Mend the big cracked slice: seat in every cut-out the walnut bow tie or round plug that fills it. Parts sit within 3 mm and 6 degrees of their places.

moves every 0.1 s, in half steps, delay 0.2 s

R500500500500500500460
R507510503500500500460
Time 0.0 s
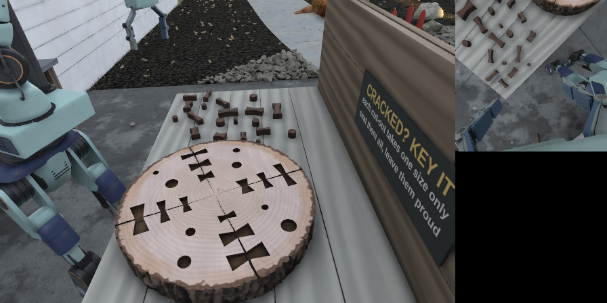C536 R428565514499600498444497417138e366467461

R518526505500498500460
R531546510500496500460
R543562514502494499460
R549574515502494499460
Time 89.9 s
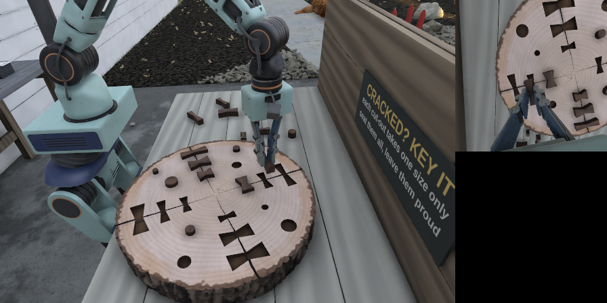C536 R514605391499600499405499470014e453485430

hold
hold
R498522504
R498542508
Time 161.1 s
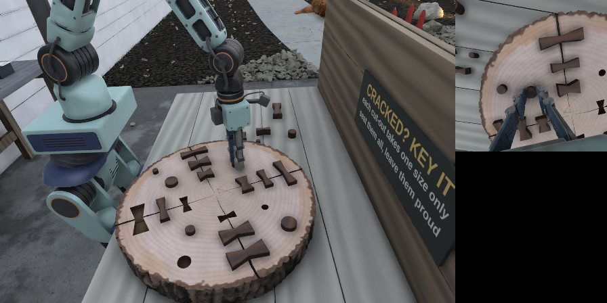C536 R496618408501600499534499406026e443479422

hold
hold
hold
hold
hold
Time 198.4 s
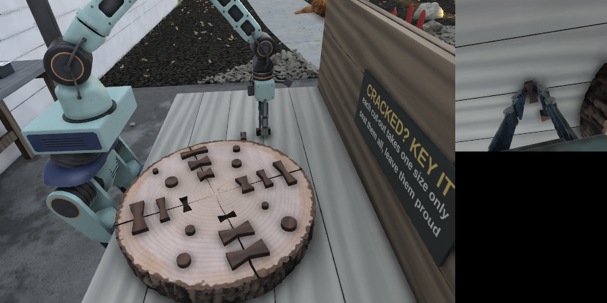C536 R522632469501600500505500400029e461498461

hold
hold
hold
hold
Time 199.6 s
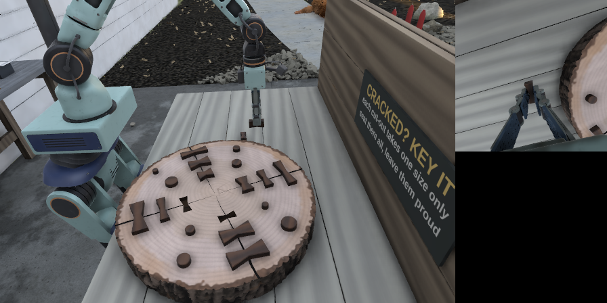C536 R514615457502600500487500401014e451485456

R442470411499538503500
R440474408499538503500
R441478405498538501500
R442482406498538501500
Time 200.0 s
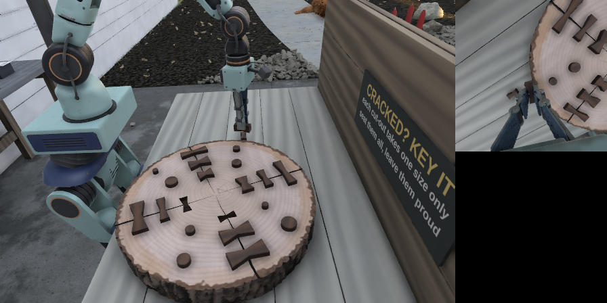C536 R501607438501600500460500408014e440476449

R441486405499538503500
R442490406499538503500
R441494405498538501500
R442498406498536501500
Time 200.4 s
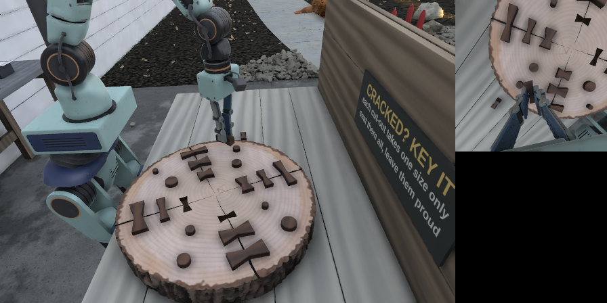C536 R488604417501600500436500423014e432471442

R442504404498536501500
R445510404498536501500
R444516403498536501500
R450522408500532500500
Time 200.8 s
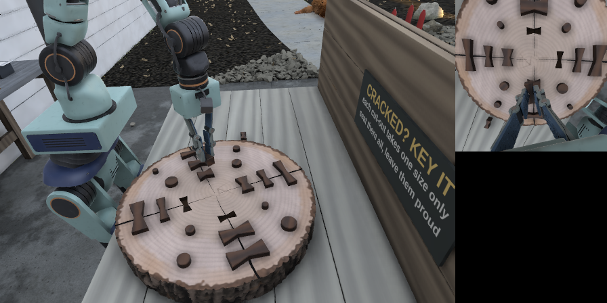C536 R477604399500600500419500441014e428469435

R461528425500526500500
R473532441498518501500
R485528464498510501500
R494520480
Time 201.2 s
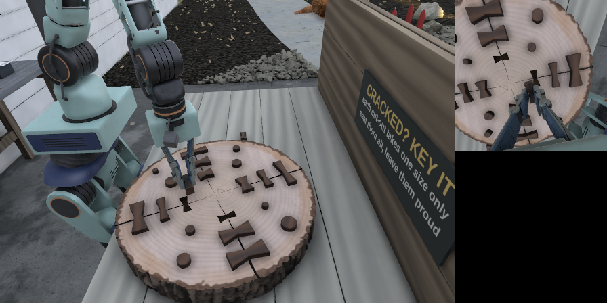C536 R466608379500600501407500463014e432472426

R499512491
hold
R500502500
hold
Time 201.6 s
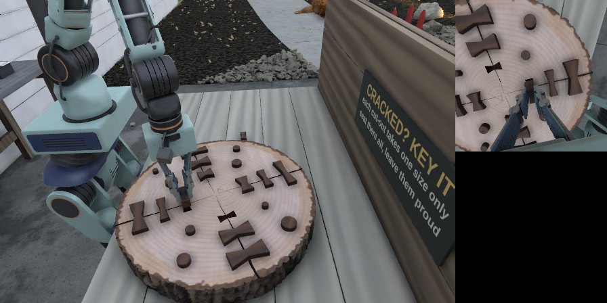C536 R463613374500600500406500467014e436475422

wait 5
R501506497500502500500
R499512496
R501512497
R500510500497500499500
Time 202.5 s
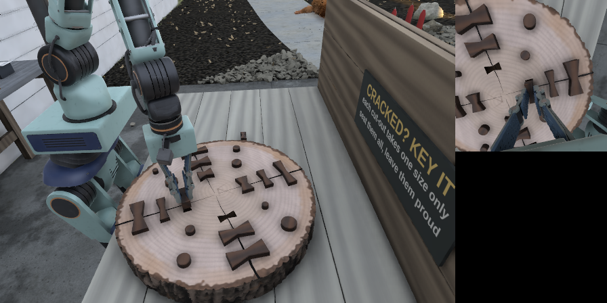C536 R463614374500600500405500467014e436475421

R500514500
R500516500500500500500
R500518500
R500516500
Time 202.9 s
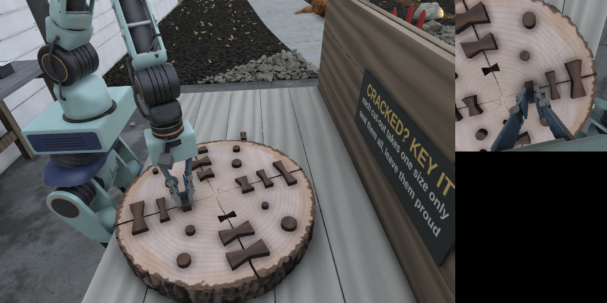C536 R463617373500600499405499468014e438477420

hold
R500504500
R500502500
hold
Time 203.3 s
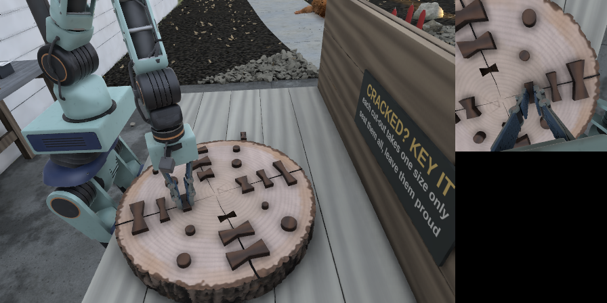C536 R463619373500600499405500468014e439478419

hold
R500502500500500500511
hold
hold
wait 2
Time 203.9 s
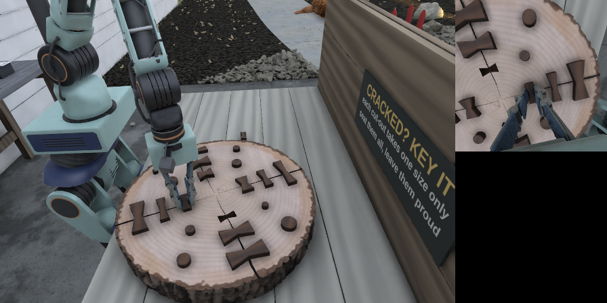C536 R464619373500600499405500468018e439478419

hold
R503484508500498500500
R509464520500492500500
R519454543500484500500
R529454565500474500531
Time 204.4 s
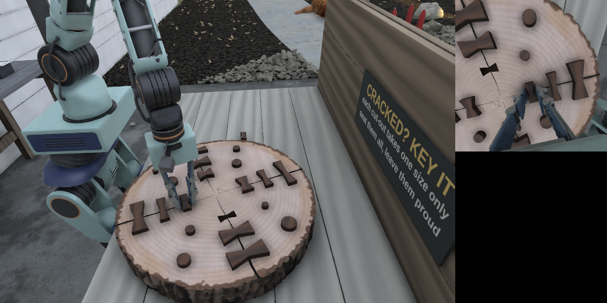C536 R464617374500600499406500467025e438477420

R537462584501468502500
R541470593501464502500
R543478596500462500500
R542486595500462500500
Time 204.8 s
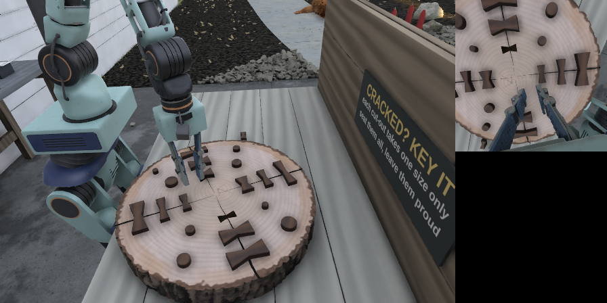C536 R470608387500600499413500451032e431471430

R542492595501462502500
R545496595503462501500
R544500598502462499500e510504532
R542504595502462499500e515506533
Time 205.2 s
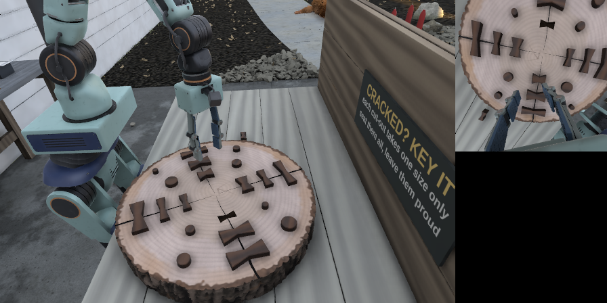C536 R479604408500600498431499428056e428469438

R543510596502462499500
R545516595502462499500
R543522596502462499500
R543528596502462499500
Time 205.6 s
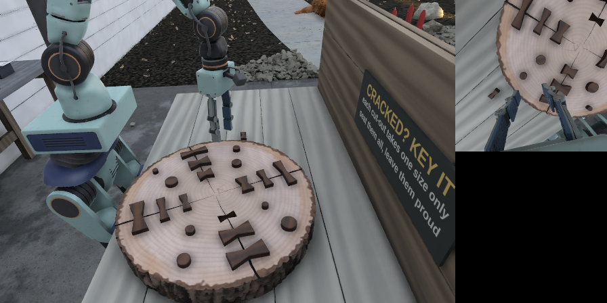C536 R487605426500600499451499413056e431471445

R544538594502464499500
R540548584502466499500
R531556568502472499500
R521556549502482499500
